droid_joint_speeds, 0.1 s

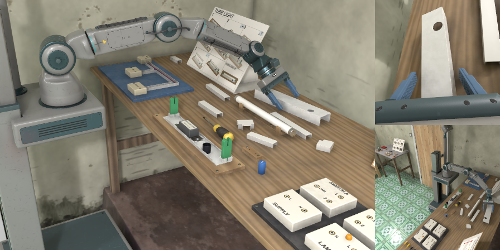R joints 12 74 -6 41 139 -41 103, 822 -308 883, 34 -61 -72, -94 -13 -33, 82. Torso joints 537. Base. Camera -259 -1450 1528, 44 78 -44, 87 -49 1

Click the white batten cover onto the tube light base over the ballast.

[0.00, 0.00, 0.00, 0.00, 0.00, 0.00, 0.00, 0.62, 0.000, 0.000, 0.000, 0.00]
